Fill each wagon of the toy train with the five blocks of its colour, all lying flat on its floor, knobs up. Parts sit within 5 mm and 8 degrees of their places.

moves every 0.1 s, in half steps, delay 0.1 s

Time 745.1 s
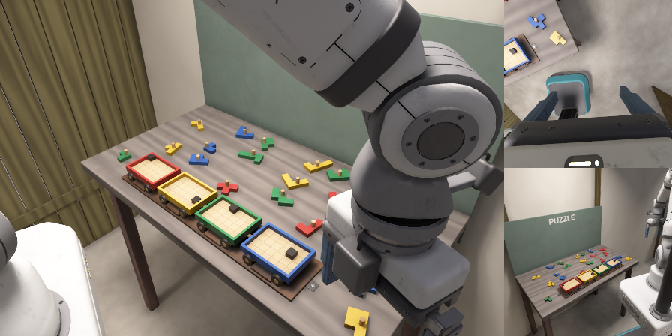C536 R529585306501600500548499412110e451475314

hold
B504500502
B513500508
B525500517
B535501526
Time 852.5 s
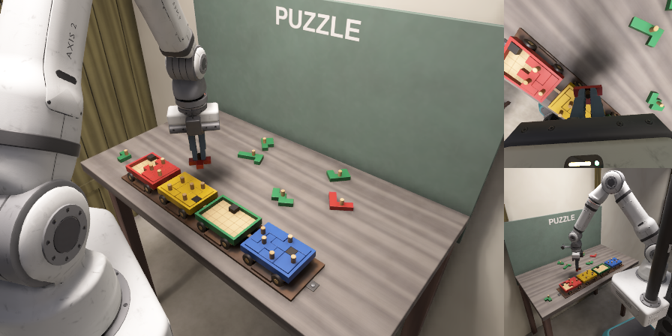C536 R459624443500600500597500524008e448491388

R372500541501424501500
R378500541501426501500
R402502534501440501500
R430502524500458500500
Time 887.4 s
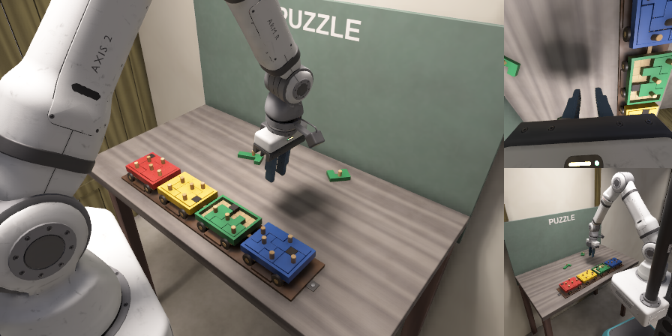C536 R513625423490599510427500432025e479492375

R625506569513534507500
R622516566513534507500
R616534564511534505500
R603552557510530504500
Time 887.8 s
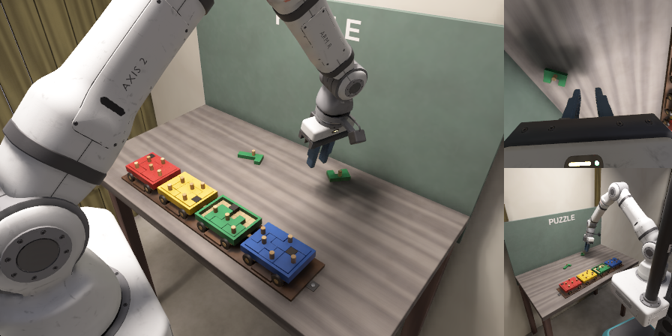C536 R538627436488597521413499451025e492504378

R573554542509522503500
R542540523506512500500
R516518509504506498500
R506506503
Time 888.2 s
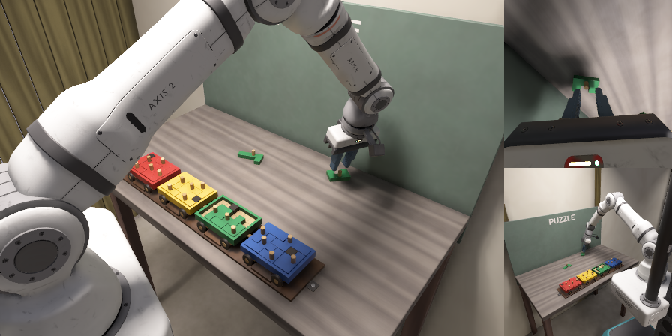C536 R551636444489596527407500463025e503520383

hold
hold
R497500500
hold
hold
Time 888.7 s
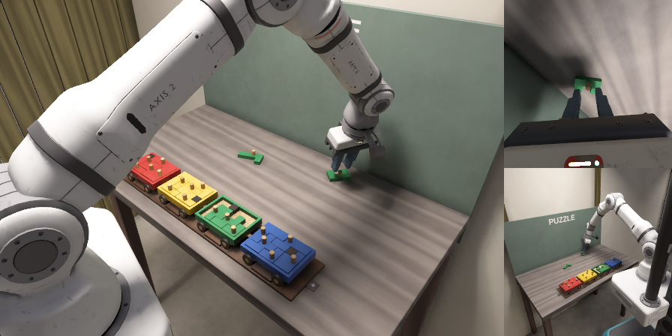C536 R552636444489596527407500464025e503520383

R497500500
hold
hold
hold
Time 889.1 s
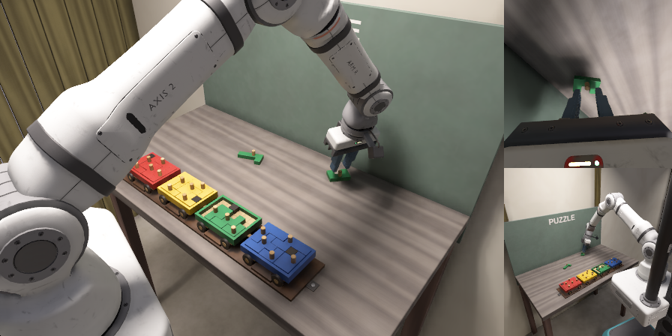C536 R551637444489596527407500464025e503520383

R501512499
R500522497
R500528497
R500520500500500500475
R500512500
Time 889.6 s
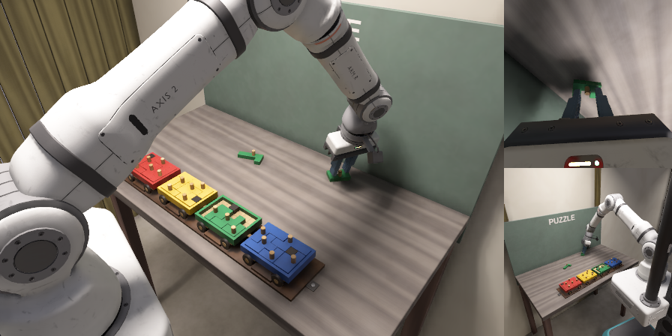C536 R551640443489596527407500464025e504522383

hold
hold
hold
hold
